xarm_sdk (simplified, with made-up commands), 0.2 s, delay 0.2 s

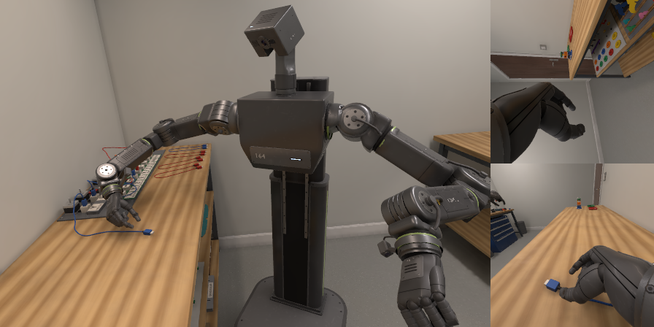R 365 -412 42, -18 67 -72, 96 27 0, 17, tips 12 19 105, 13 60 105, 5 36 63, -8 33 56, -18 32 50. L 567 384 135, 41 57 -71, -88 45 -15, 17, tips 13 -19 104, 13 -60 105, 5 -37 62, -8 -34 56, -18 -33 50. Base. Camera 928 277 526, -84 -41 -36, -42 90 -6
right.set_servo_cartesian([365.2, -412.3, 42.0, 179.7, -44.0, 105.7])
right.set_gripper_position(175)
right.move_thumb(12.5, 18.9, 104.7)
right.move_index(12.8, 59.7, 105.1)
right.move_middle(5.4, 36.4, 62.5)
right.move_ring(-8.4, 33.5, 55.7)
right.move_little(-17.7, 32.3, 50.0)
left.set_servo_cartesian([567.2, 383.8, 135.1, -168.1, 43.4, -108.7])
left.set_gripper_position(177)
left.move_thumb(12.6, -18.8, 104.1)
left.move_index(13.1, -59.8, 105.5)
left.move_middle(5.5, -36.7, 62.0)
left.move_ring(-8.1, -33.9, 55.6)
left.move_little(-17.9, -32.9, 49.9)
base.move(0.0, 0.0, 0.0)

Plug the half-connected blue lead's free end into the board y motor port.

right.set_servo_cartesian([356.6, -386.5, 15.7, 179.8, -44.1, 100.0])
right.set_gripper_position(174)
right.move_thumb(12.7, 18.8, 104.7)
right.move_index(12.7, 59.7, 105.0)
right.move_middle(5.4, 36.4, 62.7)
right.move_ring(-8.4, 33.4, 55.7)
right.move_little(-17.4, 32.4, 50.0)
left.set_servo_cartesian([567.0, 383.8, 135.3, -168.1, 43.4, -108.7])
left.set_gripper_position(179)
left.move_thumb(13.2, -19.0, 103.5)
left.move_index(13.5, -59.3, 105.5)
left.move_middle(5.5, -36.2, 61.7)
left.move_little(-17.8, -33.0, 49.7)
base.move(0.0, -0.1, 0.0)
